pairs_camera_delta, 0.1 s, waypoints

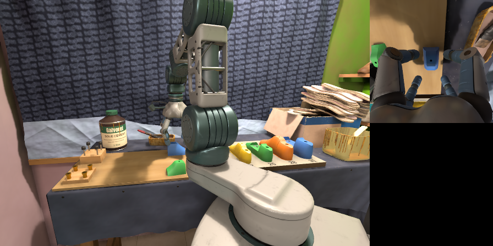R -38 65 724, 0 97 25, 60 -20 77, 81, tips 0 -50 157, 50 0 157, 0 50 158, -50 0 158. Base. Camera 324, 1 -97 -25

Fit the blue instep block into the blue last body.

position x=+0 y=+19 z=+5 grip=+1 thumb thumb_x=+0 thumb_y=+0 thumb_z=+0 index index_x=+0 index_y=+0 index_z=+0 middle middle_x=+0 middle_y=+0 middle_z=+0 ring ring_x=+0 ring_y=+0 ring_z=+0 | base forward=+1 left=+0 turn_left=+0.0
